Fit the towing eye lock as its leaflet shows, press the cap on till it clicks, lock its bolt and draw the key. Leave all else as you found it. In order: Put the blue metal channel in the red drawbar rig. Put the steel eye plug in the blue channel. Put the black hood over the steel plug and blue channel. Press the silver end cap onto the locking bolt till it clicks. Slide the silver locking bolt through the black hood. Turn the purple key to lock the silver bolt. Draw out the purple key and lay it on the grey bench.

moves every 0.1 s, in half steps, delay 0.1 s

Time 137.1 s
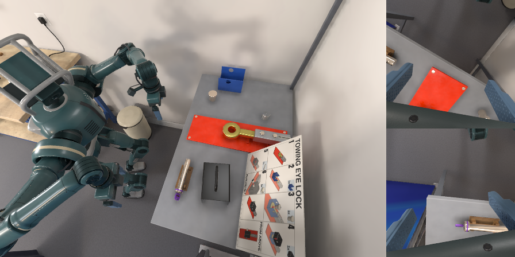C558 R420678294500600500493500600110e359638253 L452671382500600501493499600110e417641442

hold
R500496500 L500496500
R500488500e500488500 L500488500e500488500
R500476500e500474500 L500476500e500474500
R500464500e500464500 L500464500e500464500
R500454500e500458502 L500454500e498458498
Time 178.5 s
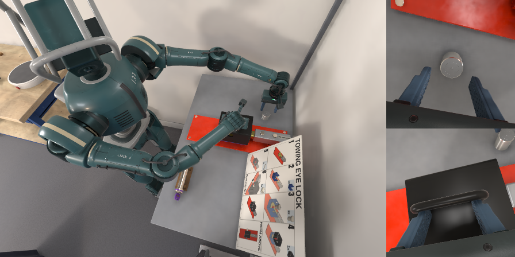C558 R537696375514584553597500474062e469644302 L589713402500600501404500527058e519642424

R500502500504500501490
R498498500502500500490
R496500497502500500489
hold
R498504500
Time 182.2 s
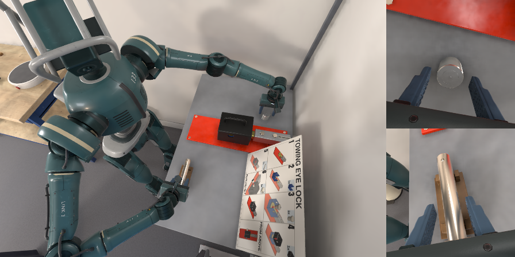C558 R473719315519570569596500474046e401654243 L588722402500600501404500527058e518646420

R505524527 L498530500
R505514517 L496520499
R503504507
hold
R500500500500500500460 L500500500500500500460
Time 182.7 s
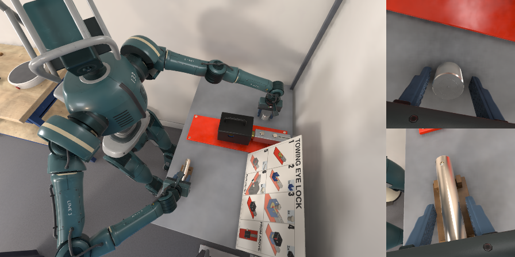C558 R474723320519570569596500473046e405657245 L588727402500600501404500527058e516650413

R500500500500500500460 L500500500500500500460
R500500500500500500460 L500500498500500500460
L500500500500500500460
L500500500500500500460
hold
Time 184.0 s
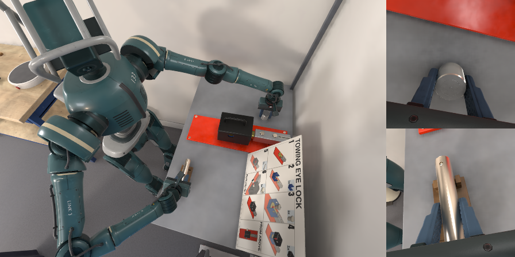C558 R474723320519570569596500473027e405657245 L588727402500600501404500527039e516650412

R510438502 L496438497483500505500
R541430511 L483438503475500506500
R568446516 L471460505470500507500
R592466518 L469478505466500510500
R600480519500502498500 L469486503463500512500
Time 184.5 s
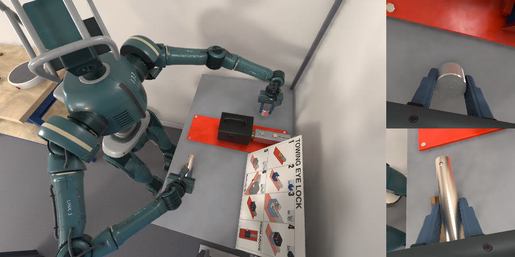C558 R482712322518571569597501474027e411654245 L585716402496599485404501527039e517645433

R600486519 L469488503464500510500
R600484519 L467488504464500510500
R598484519 L464490506464500510500
R598484521e579500550 L462490508464500510500
R589488526e574498553 L462490508464500510500
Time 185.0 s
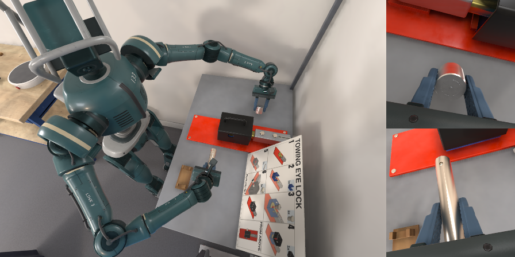C558 R511708328518571568596501473027e437657258 L575713403486586450404500527039e511649450

R577488534e566496554 L462490508464500510500
R554490542e549496545 L462488508464500510500
R529492546e531498532 L462488508464500510500
R511496530e515500517 L462488510464502510500
R502496511e505500505 L462488510464502510500
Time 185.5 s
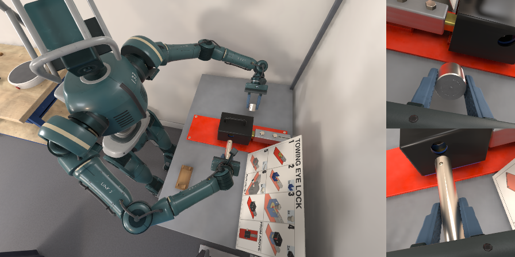C558 R526707337519571568596500473027e449656268 L566711404480565427404500526039e506654457

L464488510464500510500
L464488510464500510500
L464486510466500510500
L464486510466500510500
L466488508464502510500
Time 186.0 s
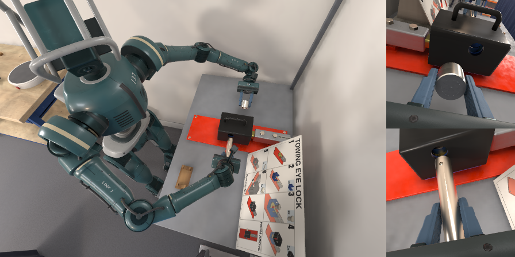C558 R527707338519570568596500473027e449656269 L556708407475535410404500527039e500660461

L468490507464502510500
L469490501468500509500
L468492495472500507500
L472500477483500505500e489512504
L477508459e490506508
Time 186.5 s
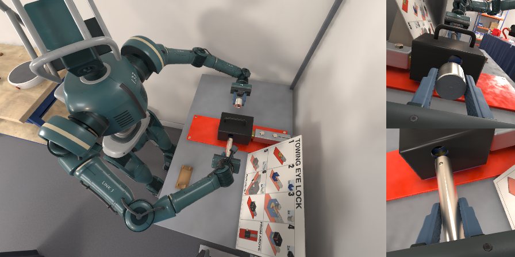C558 R527707338519570568596500473027e449657269 L548706408473504404404500527039e496667461

L485506469e494500509
hold
hold
hold
hold
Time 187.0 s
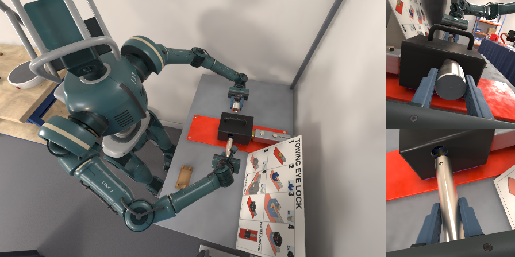C558 R527707338519570568596500473027e449656269 L544707402473501404404500527039e495667462

hold
R498494500 L500500500
L502500500
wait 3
R501496506502498500500
R504498515
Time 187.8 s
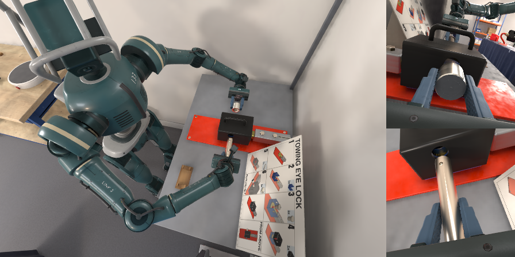C558 R527707338519570568596500473027e449656269 L545707402473501404404500527039e495668462

R505498519502498498500
R503498517
R504496515
R504496513
R504494513
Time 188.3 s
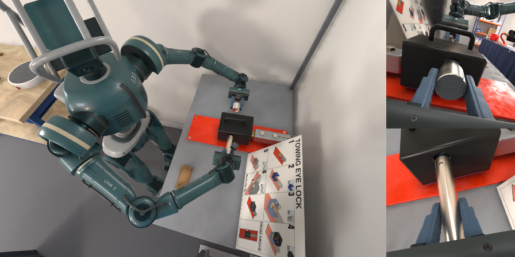C558 R528707343518570569597500474027e451657272 L545707402473501404404500527039e495668462

R504494513
R502496514
R502496513
R501496508
hold
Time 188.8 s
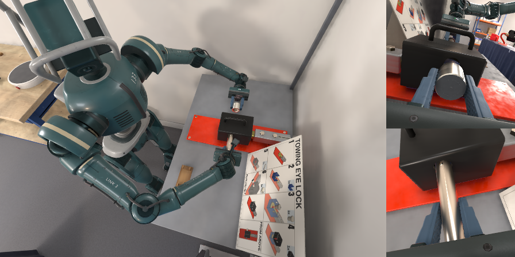C558 R529707347518570569597500475027e453657274 L545707402473501404404500527039e495668462

hold
R504494515
R507496530
R508496538
R508496534
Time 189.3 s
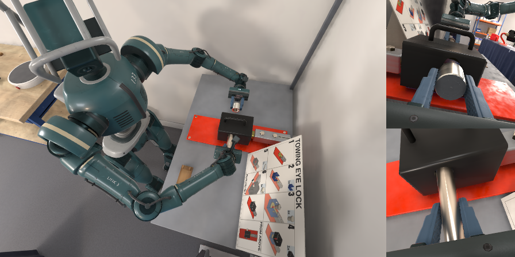C558 R530707350518570569597500474027e454657276 L545707402473501404404500527039e495668462

R508494534
R506496534500500500500
R505498529
R504504521500500500527
R503502509500500500500
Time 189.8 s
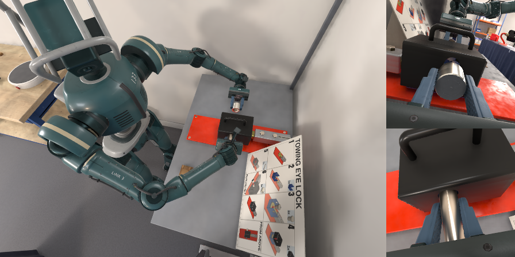C558 R532708359518570569597500475027e458657283 L545707402473501404404500527039e495668462

hold
hold
R498504500
hold
hold
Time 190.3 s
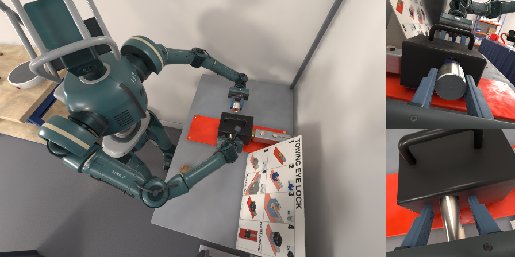C558 R532708361518570569597500475054e459657284 L545707402473501404404500527039e495668462

hold
hold
R494502477504500499500
R488504453511500496500
R486504443515500496500
R485502445515500496500
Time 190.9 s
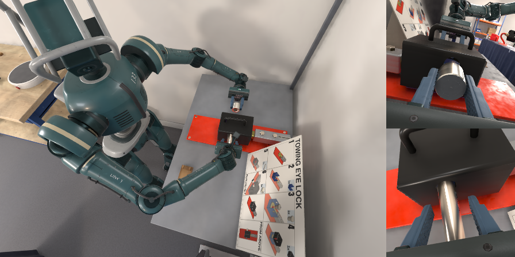C558 R531708354519566573597500474054e456659280 L545707402473501404404500527039e495668462

R485502447515500496500
R486504451513500496500
R491502470509500497500
R498500489
hold
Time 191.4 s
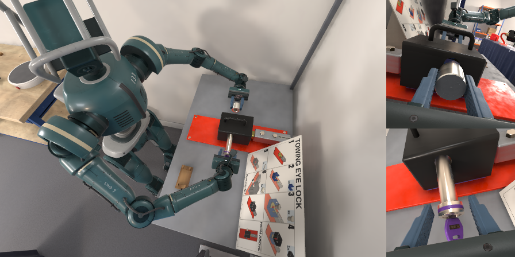C558 R528709343521557579597500474054e447665272 L545707402473501404404500527039e495668462

hold
R497504495502500500500
R495508491502502498460
R497508493502502498460
R498502498502500500460
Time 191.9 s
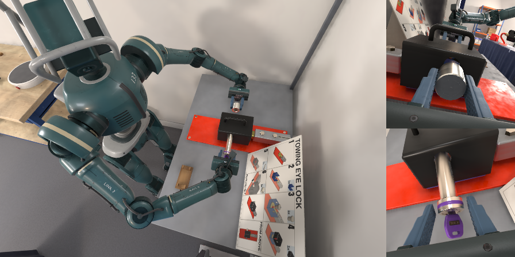C558 R527710342522556580596499474044e446666272 L545707402473501404404500527039e495668462

R500500500500500500461
hold
R500500502500500500500
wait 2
R500492500489500502500
R502484500481500505500
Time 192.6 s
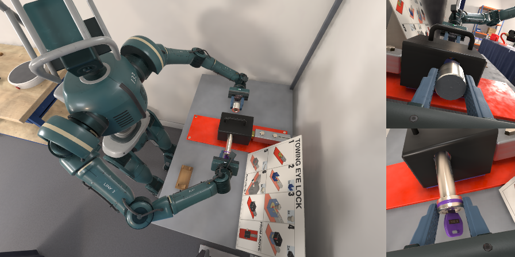C558 R527710341522556580596500474037e446666272 L545707402473501404404500527039e495668462

R505480505481498507500
R508484514485498505500
R508490522492500501500
R507496530
R507498532
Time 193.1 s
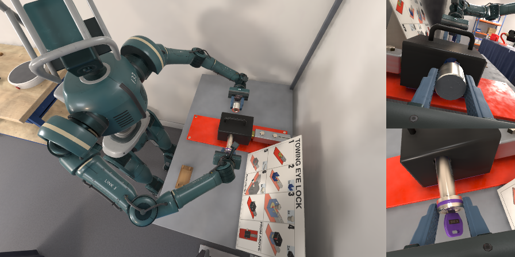C558 R528707344519569570597500475037e451658272 L545707402473501404404500527039e495668462

R507496530502500500500
R505496519
hold
R500500500
hold
